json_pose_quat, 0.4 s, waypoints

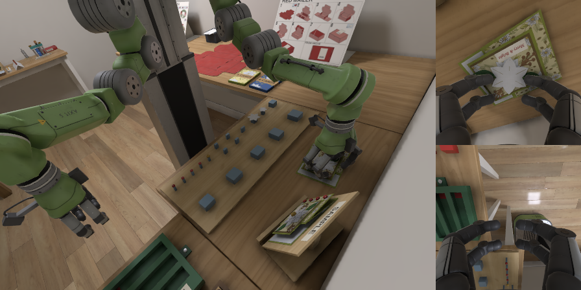R 300 -515 910, 0 4 -100, -100 -1 0, 22, tips 18 -19 131, 18 19 130, -18 19 131, -18 -19 130. L 619 9 809, 3 -2 -100, 40 92 0, 46, tips 18 31 131, 18 -31 131, -18 -30 130, -18 30 131. Base. Camera 731 -429 1312, -60 43 -67, 70 69 -18
{"right": {"position": [0.300, -0.515, 0.910], "rotation": [0.012, -0.709, 0.705, 0.013], "gripper": 0.022, "thumb": [0.018, -0.019, 0.131], "index": [0.018, 0.019, 0.130], "middle": [-0.018, 0.019, 0.131], "ring": [-0.018, -0.019, 0.130]}, "left": {"position": [0.619, 0.009, 0.809], "rotation": [0.019, 0.204, 0.979, -0.005], "gripper": 0.046, "thumb": [0.018, 0.031, 0.131], "index": [0.018, -0.031, 0.131], "middle": [-0.018, -0.030, 0.130], "ring": [-0.018, 0.030, 0.131]}, "base": [0.000, 0.000, 0.000]}

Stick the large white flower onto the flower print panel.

{"right": {"thumb": [0.018, -0.020, 0.131], "middle": [-0.018, 0.019, 0.130]}, "left": {"position": [0.621, 0.010, 0.814], "rotation": [0.040, 0.204, 0.978, -0.007], "thumb": [0.018, 0.030, 0.131], "ring": [-0.018, 0.031, 0.131]}}
